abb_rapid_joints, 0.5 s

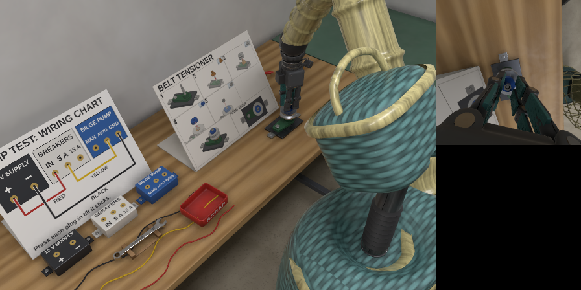R joints 147 4 -23 109 14 -40 79, 666 -449 941, 0 0 -100, -93 37 0, 22. Torso joints 557. Base. Camera -140 439 1874, 59 -42 -69, -63 -78 -6
MoveAbsJ [146.8,4.2,-23.2,108.9,14.5,-40.0,78.9], vmax, fine, tool0;
g_MoveTo 21.9;
Set_torso [556.5];
Set_base [0.0,0.0,0.0];

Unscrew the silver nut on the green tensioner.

MoveAbsJ [146.4,3.0,-24.3,108.9,17.2,-40.3,83.3], vmax, fine, tool0;
g_MoveTo 0.0;
